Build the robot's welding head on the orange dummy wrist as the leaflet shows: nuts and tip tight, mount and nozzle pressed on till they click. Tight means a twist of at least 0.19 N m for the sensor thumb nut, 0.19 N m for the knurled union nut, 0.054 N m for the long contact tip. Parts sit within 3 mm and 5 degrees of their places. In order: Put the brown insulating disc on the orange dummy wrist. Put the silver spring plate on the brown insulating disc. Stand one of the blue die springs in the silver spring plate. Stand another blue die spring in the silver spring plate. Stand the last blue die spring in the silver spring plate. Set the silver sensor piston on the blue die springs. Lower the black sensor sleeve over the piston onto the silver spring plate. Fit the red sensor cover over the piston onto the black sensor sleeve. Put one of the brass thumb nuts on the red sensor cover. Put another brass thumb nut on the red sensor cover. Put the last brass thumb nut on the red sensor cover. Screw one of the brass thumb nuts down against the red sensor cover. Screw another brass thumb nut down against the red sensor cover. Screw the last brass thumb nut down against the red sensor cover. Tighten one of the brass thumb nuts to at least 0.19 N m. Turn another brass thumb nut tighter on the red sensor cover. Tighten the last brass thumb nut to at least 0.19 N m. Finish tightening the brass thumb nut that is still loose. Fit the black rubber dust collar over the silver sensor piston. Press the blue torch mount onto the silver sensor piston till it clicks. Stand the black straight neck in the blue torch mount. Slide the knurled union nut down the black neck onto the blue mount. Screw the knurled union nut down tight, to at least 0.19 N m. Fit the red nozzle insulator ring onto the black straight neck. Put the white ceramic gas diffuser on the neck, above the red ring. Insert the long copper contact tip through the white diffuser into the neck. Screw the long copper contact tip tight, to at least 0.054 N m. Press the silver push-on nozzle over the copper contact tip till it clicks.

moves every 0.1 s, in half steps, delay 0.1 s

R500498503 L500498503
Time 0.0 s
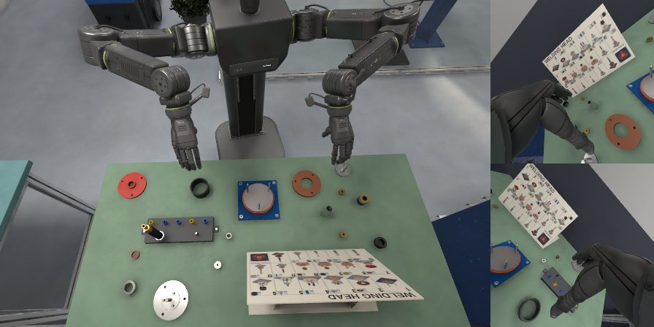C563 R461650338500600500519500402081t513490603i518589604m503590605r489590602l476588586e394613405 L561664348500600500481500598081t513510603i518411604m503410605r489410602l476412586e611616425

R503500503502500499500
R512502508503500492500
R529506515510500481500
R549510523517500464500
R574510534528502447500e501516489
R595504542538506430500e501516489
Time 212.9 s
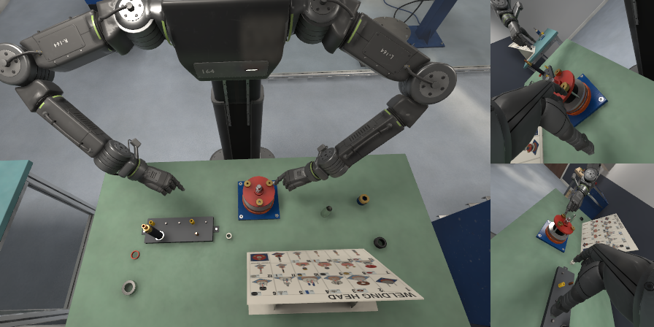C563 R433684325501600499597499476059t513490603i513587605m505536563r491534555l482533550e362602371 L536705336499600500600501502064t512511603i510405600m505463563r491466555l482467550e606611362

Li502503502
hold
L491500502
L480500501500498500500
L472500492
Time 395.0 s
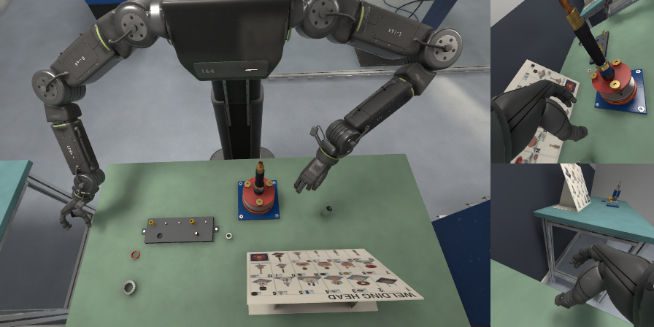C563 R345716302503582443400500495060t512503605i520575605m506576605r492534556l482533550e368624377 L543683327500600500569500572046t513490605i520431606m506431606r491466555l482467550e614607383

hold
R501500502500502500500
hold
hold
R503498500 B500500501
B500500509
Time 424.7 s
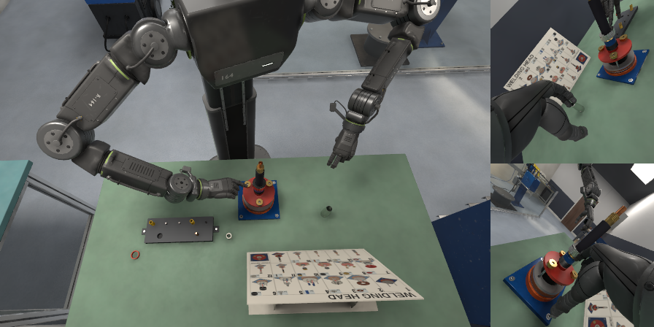C563 R484695325533594507592466520061t512489603i513589604m505536563r492534555l482533550e389622333 L570684350500600500540500592046t513490605i520431606m506431606r491466555l482467550e618607427

hold
hold
R538500470e532516473
R570500447e557528453
R581498465e559526452
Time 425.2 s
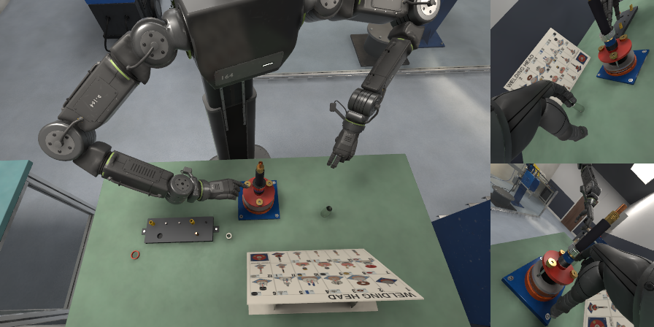C563 R486695323534594507592466520061t512489603i513589604m505536563r492534555l482533550e390622332 L570683350500600500540500592046t513490605i520431606m506431606r491466555l482467550e618607427

R559496501e541514467
R521496527e509500489
R489498533
R472500535
R470500539
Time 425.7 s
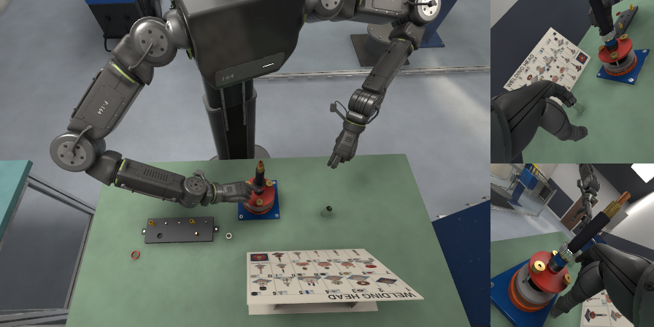C563 R494695322533594506592466519060t512489603i509588603m505536563r492534555l482533550e396625327 L571684350500600500540500592046t513490605i520431606m506431606r491466555l482467550e618607427

R481500548i505502500
R494500558i506503500
R513502558
R525502547i507509498
R510500542i505512497
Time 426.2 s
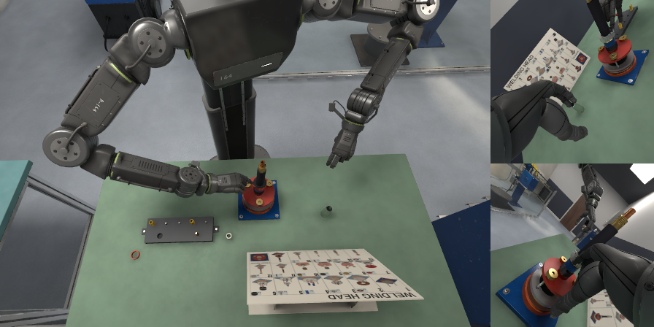C563 R491695330534594507592465518056t512490603i513580606m505536563r492534555l482533550e393623329 L570683350500600500540500592046t513490605i520431606m506431606r491466555l482467550e618607427

R483500533i502513496
R453500488501500502500i499504498
R445500436i497499500
R488498404i497497501
R541498401e545524466
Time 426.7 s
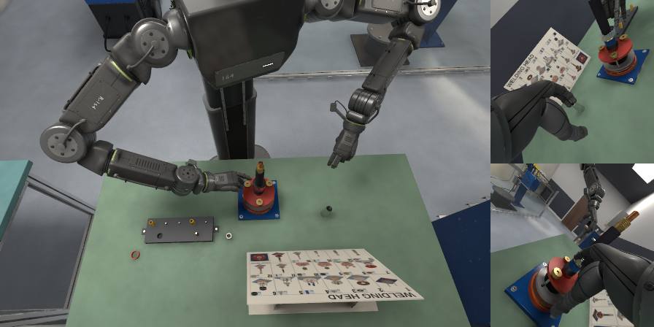C563 R487695329533594507592466519062t513489603i514591603m505536563r492534555l482533550e391622331 L571683350500600500540500592046t513490605i520431606m506431606r491466555l482467550e618607427

R567496442e554524459
R557498490e539514469
R519498518e509500492
R481498527e485492510
R462498533499500498500e472486519
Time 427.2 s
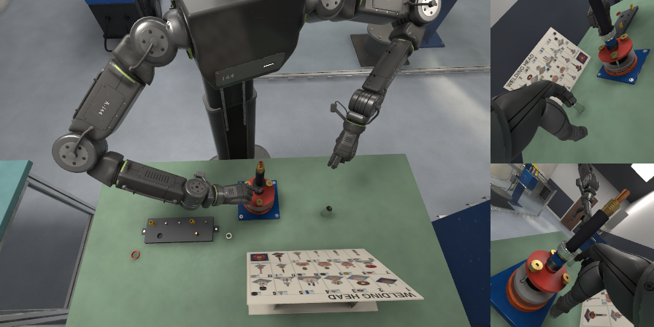C563 R495695321533594507592466519061t512489603i512589604m505536563r492534555l482533550e397625326 L571684350500600500540500592046t513490605i520431606m506431606r491466555l482467550e618607427

R462498541i502500500
R476498552
R494500561i505502500
R516502558i506504500
R529500549i505506499
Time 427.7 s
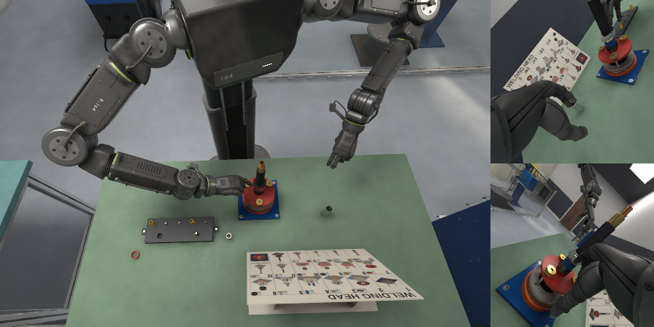C563 R489695329534594507592465518058t512490603i511584605m505536563r492534555l482533550e392623330 L570683350500600500540500592046t513490605i520431606m506431606r491466555l482467550e618607427

R513498542i504508498
R486498530i501509497
R456500485i499503499
R448500434i497499500
R490500400
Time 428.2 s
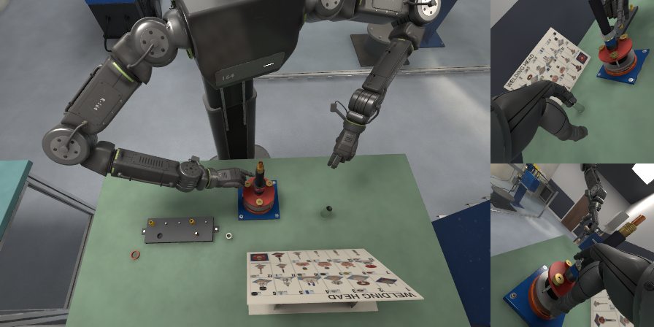C563 R489695333533594507592466519062t512490603i515592603m505536563r492534555l482533550e392622330 L571684350500600500540500592046t513490605i520431606m506431606r491466555l482467550e618607427

R541498398e545524466
R567496442
R556496491
R518498521
R482498529
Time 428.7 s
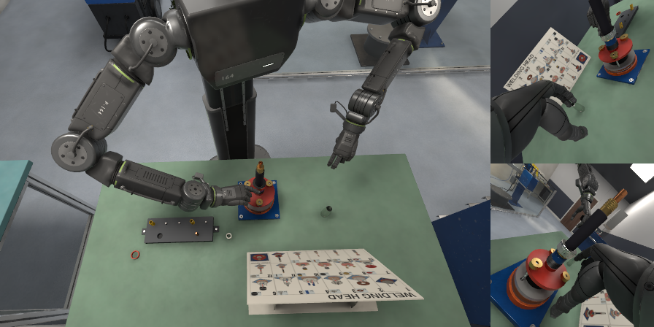C563 R495695320533594508592466519061t512489603i513590604m505536563r492534555l482533550e397625327 L571684350500600500540500592046t513490605i520431606m506431606r491466555l482467550e618607427

R462498533
R462500541
R476498552i505500501
R492500558
R502500548i506503500
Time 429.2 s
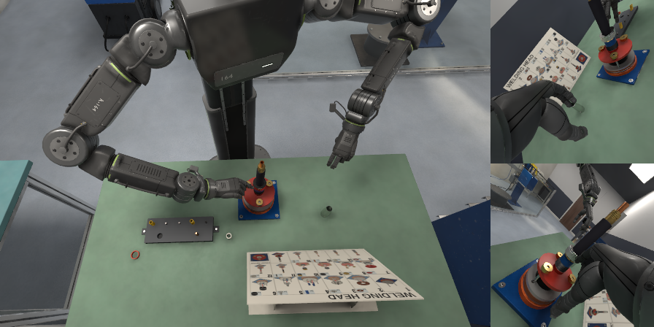C563 R489695326534594507592465518059t512489603i509585604m505536563r492534555l482533550e393623330 L570683350500600500540500592046t513490605i520431606m506431606r491466555l482467550e618607427

Ri505505499
Ri503506498
Ri502506498
Ri501505498
Ri501506498
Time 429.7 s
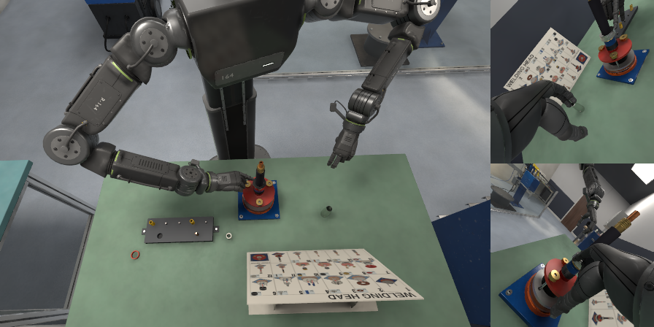C563 R490695331534594507592466519060t512490603i516587605m505536563r492534555l482533550e392623330 L571684350500600500540500592046t513490605i520431606m506431606r491466555l482467550e618607427

R501500504
R513500512i499505498
R524500522e520500477
R508498530i497502499e508492485
R481500527i497500500
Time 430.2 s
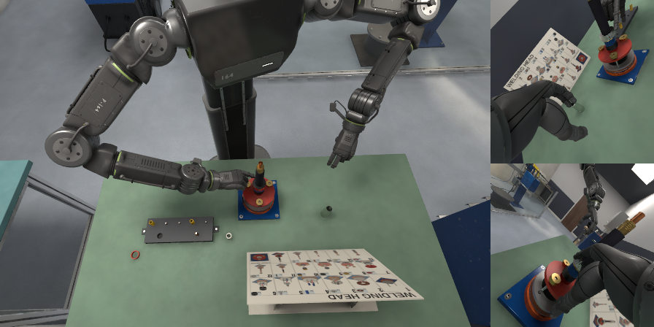C563 R492695333534594507592466519062t512490603i516592603m505536563r492534555l482533550e394623329 L571684350500600500540500592046t513490605i520431606m506431606r491466555l482467550e618607427

R454500484i497497501
R450500433
R490498400i499497501
R541498398
R565498441
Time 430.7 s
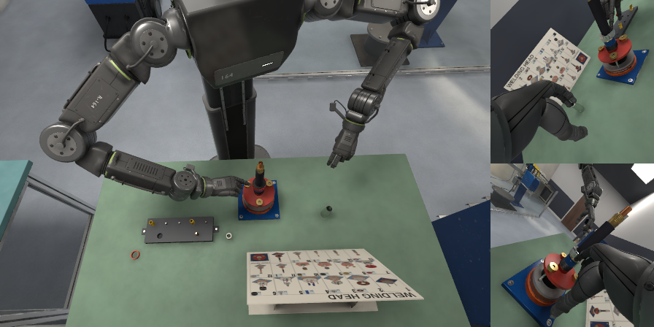C563 R487695325534594507592466519061t512489603i513589604m505536563r492534555l482533550e391622331 L570683350500600500540500592046t513490605i520431606m506431606r491466555l482467550e618607427

R556498491
R518496521e509496487
R482496529
R464498531
R462500541
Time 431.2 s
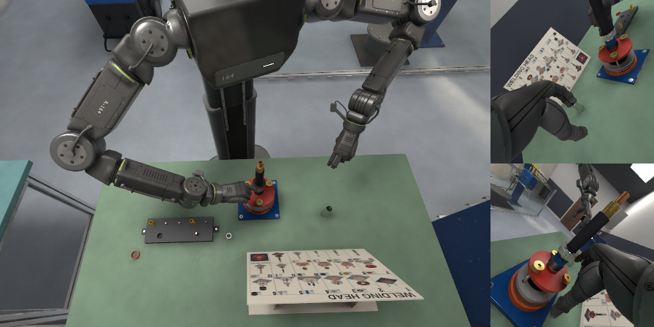C563 R493695322534594507592466519060t512489603i510588604m505536563r492534555l482533550e396625327 L571684350500600500540500592046t513490605i520431606m506431606r491466555l482467550e618607427

R476500552i504501500
R493500562i505501501
R514500568i506501501
R525500571i507502500
R511502577i508504500
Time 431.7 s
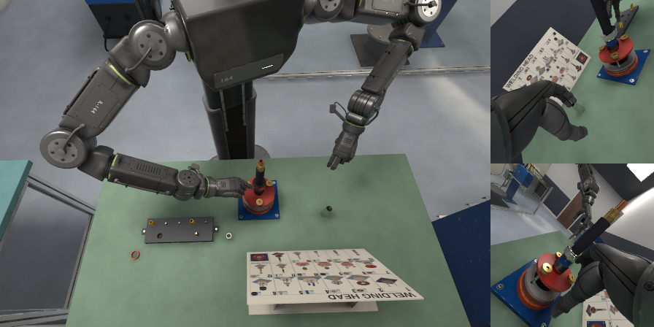C563 R490695326535594505593465514059t512490603i508585604m505536563r492534555l482533550e392622330 L570684349500600500540500592046t513490605i520431606m506431606r491466555l482467550e618607427

R490506577
R508494512498498501500t500502501i509505500 B500500500
R511490509i510503500
Ri511502501
Ri511505499
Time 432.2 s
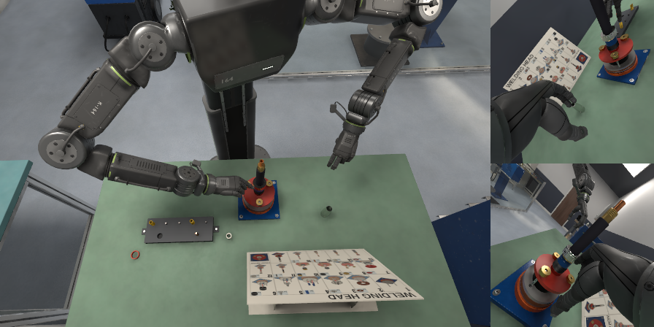C563 R491694326536593502593464508056t513491604i509582605m505536563r492534555l482533550e391621330 L571684350500600500540500592046t513490605i520431606m506431606r491466555l482467550e618606428

Ri512508498
R499500508498486501500t500498499i513512496
R489504499500484503500i509515495
R479506497500480503500i504514495
R472504495500478503500i501510497
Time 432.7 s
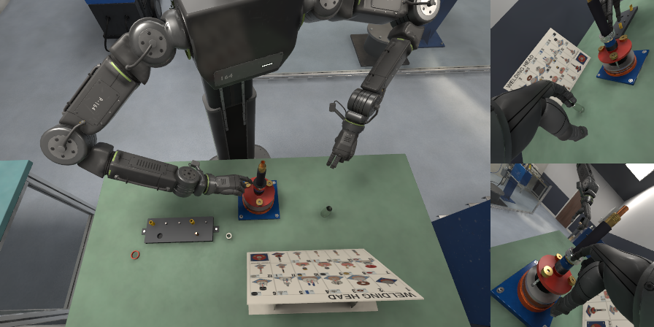C563 R490694327535594504593465514058t513490603i521586604m505536563r492534555l482533550e392622330 L570683350500600500540500592046t513490605i520431606m506431606r491466555l482467550e618607427

R473502497501480502500i498505498
Ri496499500
Ri495497502
Ri494497502
Ri495498501
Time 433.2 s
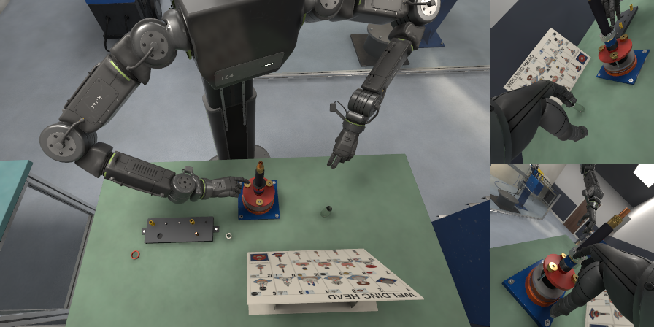C563 R486695326533594508591466523062t512490603i517592603m505536563r492534555l482533550e391623332 L570684350500600500540500592046t513490605i520431606m506431606r491466555l482467550e618607427

hold
hold
hold
hold
R498500501
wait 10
R493482501 L475496490504498507500t500502500i500498500m500498500
R485464497t500501501i499500500 L448492476506498516500t500506500i500494500m500494500
